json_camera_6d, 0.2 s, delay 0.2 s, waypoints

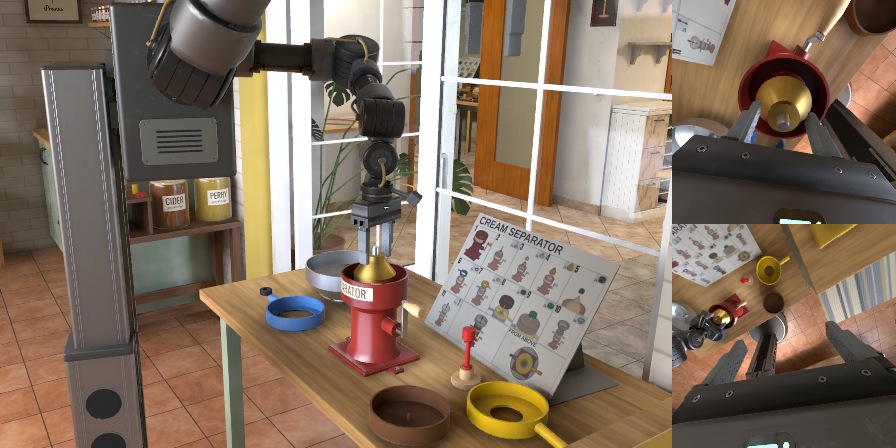R 222 -254 937, 0 96 28, 25 27 -93, 110. L 84 64 1384, 0 96 28, -68 20 -71, 62. Base. Camera 678, 0 -96 -28
{"right": {"position": [0.222, -0.254, 0.937], "rotation": [0.968, -0.068, 0.240, 0.250, 0.268, -0.931], "gripper": 0.110}, "left": {"position": [0.084, 0.064, 1.384], "rotation": [0.736, 0.190, -0.650, -0.677, 0.200, -0.708], "gripper": 0.062}, "base": [0.000, 0.000, 0.000]}

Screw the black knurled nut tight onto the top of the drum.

{"right": {"position": [0.223, -0.254, 0.937], "rotation": [0.968, -0.069, 0.240, 0.250, 0.267, -0.931], "gripper": 0.110}, "left": {"position": [0.084, 0.056, 1.382], "rotation": [0.741, 0.183, -0.646, -0.671, 0.203, -0.713], "gripper": 0.062}, "base": [0.000, 0.000, 0.000]}
